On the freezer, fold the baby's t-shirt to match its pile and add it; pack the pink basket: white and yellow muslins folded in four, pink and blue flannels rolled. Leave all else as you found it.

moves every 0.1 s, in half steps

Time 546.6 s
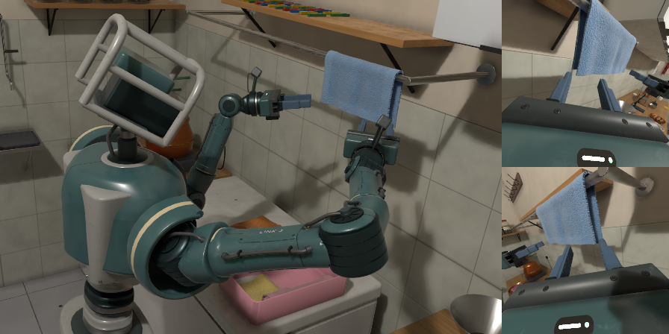C522 R581585535530483594595500469049e545591411 L548587589598483486486500401049e467666584

R504500514 L511496499e517494486
R506500518 L516496500e520494482
R508500519 L516496500e520494482
R506500518 L514494499e520494482
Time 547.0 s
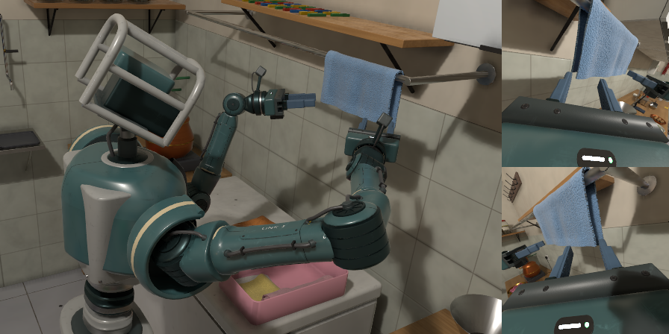C522 R582585539530483594595500469049e546590415 L551586589598483486486500401049e471664580

R504498517 L514494499e520494482
R503498515 L513498497e518494481
R504498511 L511498499e515496481
R502498510 L511498499e515494481
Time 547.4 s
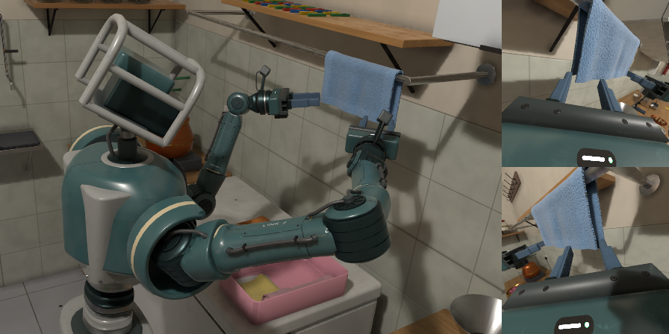C522 R583585542530483594595500469049e547589418 L554585589598483486486500401049e475663576

R502498510 L510498498e515496481
R502498510 L510498498e515496481
R504498508 L508498499e513494485
R502498507 L506498499e509496489
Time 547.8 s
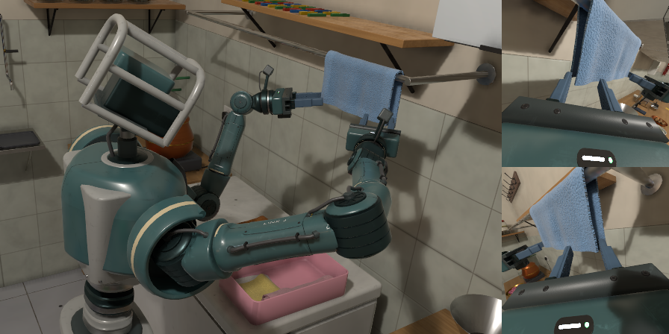C522 R584584544530483594595500469049e548588420 L556585588598483486486500401049e478662573

R500500503 L503500500
hold
hold
R502500501502502501500 L501500496
R502500504 L504500493500502500500
